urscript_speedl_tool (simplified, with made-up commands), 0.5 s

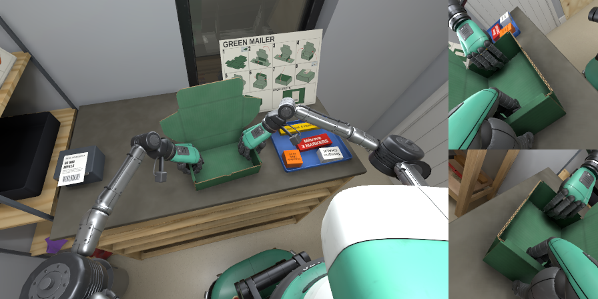R 111 656 408, 4 100 2, -94 5 -33, 7, tips 17 39 124, 24 62 125, 5 61 124, -13 61 119, -27 62 109. L -112 651 335, -4 100 -1, -95 -4 -32, 7, tips 16 -37 123, 22 -60 125, 5 -60 124, -12 -61 120, -27 -61 109. Base. Camera 679, 1 84 55, 100 -1 0

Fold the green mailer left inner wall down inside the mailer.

right: speedl(in_tool([-0.003, -0.003, -0.150, -0.10, 0.01, 0.02]), a=5)
right: rq_move(144)
right: set_thumb([-0.004, -0.041, 0.002])
right: set_index([-0.003, 0.032, 0.000])
right: set_middle([0.001, 0.034, 0.002])
right: set_ring([0.000, 0.033, 0.005])
right: set_little([-0.002, 0.029, 0.000])
left: speedl(in_tool([-0.002, 0.006, -0.137, 0.09, 0.00, 0.01]), a=5)
left: rq_move(149)
left: set_thumb([-0.002, 0.039, 0.003])
left: set_index([-0.002, -0.033, 0.001])
left: set_middle([0.000, -0.035, 0.002])
left: set_ring([0.000, -0.031, 0.002])
left: set_little([0.000, -0.031, 0.002])
set_base([0.000, 0.000, 0.000])
